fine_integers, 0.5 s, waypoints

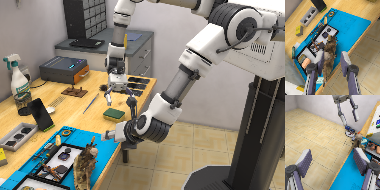R 587 -161 225, 25 89 -39, 96 -20 17, 82. L 695 -9 205, 24 -76 -60, -89 7 -44, 34. Camera 919 599 718, -43 -76 -48, -88 48 1
58730,-16066,22457,-16429,-14893,-12547,8247,69477,-892,20514,15473,-20591,12108,3358

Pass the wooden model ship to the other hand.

53990,-17447,25946,-13556,-16641,-9210,8248,71256,-5308,18784,14842,-21638,11083,3358
